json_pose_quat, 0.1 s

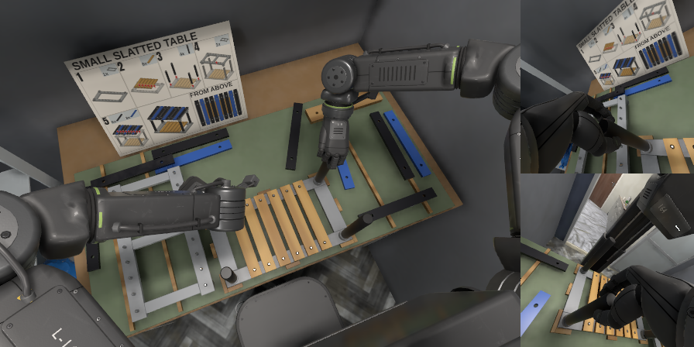R 441 -180 200, 0 0 -100, -93 36 0, 21, tips 13 21 104, 20 53 106, 5 54 106, -8 33 56, -18 33 50. L 445 141 200, 0 0 -100, -86 -51 0, 22, tips 13 -20 104, 20 -54 106, 6 -54 105, -9 -34 55, -18 -32 50. Base. Camera 211 103 847, 35 -15 -92, -35 -94 2
{"right": {"position": [0.441, -0.180, 0.200], "rotation": [0.001, -0.567, 0.824, 0.000], "gripper": 0.021, "thumb": [0.013, 0.021, 0.104], "index": [0.020, 0.053, 0.106], "middle": [0.005, 0.054, 0.106], "ring": [-0.008, 0.033, 0.056], "little": [-0.018, 0.033, 0.050]}, "left": {"position": [0.445, 0.141, 0.200], "rotation": [0.000, -0.870, 0.494, 0.000], "gripper": 0.022, "thumb": [0.013, -0.020, 0.104], "index": [0.020, -0.054, 0.106], "middle": [0.006, -0.054, 0.105], "ring": [-0.009, -0.034, 0.055], "little": [-0.018, -0.032, 0.050]}, "base": [0.000, 0.000, 0.000]}

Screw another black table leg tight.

{"right": {"rotation": [0.000, -0.549, 0.836, 0.000], "gripper": 0.018, "index": [0.020, 0.050, 0.106], "ring": [-0.008, 0.033, 0.055]}, "left": {"position": [0.445, 0.141, 0.199], "rotation": [0.000, -0.859, 0.513, 0.000], "gripper": 0.018, "thumb": [0.013, -0.022, 0.104], "index": [0.020, -0.050, 0.105], "middle": [0.006, -0.052, 0.105], "little": [-0.017, -0.032, 0.050]}}
